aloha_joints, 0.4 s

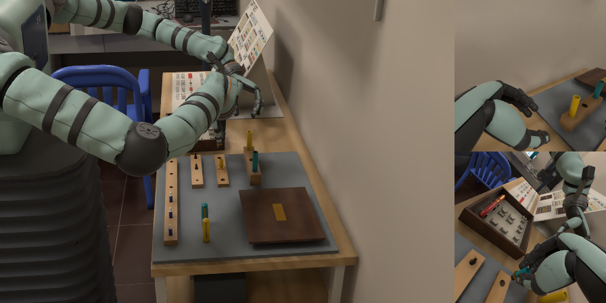R joints 62 30 -60 87 93 -60 -5, 478 42 78, 3 9 -100, 18 98 9, 2, tips 13 31 104, 20 47 105, 5 44 105. L joints 51 55 -56 84 118 -36 22, 554 145 95, -18 -69 -70, -97 26 0, 31, tips 13 -18 105, 20 -61 106, 6 -62 105. Torso joints 286. Base. Camera 391 -1082 661, 8 87 -48, 100 -9 0
[0.894, 0.966, -0.981, 1.466, 2.055, -0.630, 0.381, 0.39, 0.013, -0.018, 0.105, 0.020, -0.061, 0.106, 0.006, -0.062, 0.105, 1.077, 0.522, -1.041, 1.526, 1.621, -1.055, -0.082, 0.02, 0.013, 0.031, 0.104, 0.020, 0.047, 0.105, 0.005, 0.044, 0.105, 0.286, 0.000, 0.000, 0.000]

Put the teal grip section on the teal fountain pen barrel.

[0.999, 0.954, -1.144, 1.544, 1.823, -0.429, 0.666, 0.44, 0.013, -0.015, 0.105, 0.020, -0.063, 0.106, 0.006, -0.064, 0.105, 1.140, 0.637, -0.956, 1.477, 1.865, -1.176, -0.196, 0.00, 0.014, 0.038, 0.102, 0.019, 0.044, 0.103, 0.005, 0.041, 0.103, 0.285, 0.000, 0.000, 0.000]
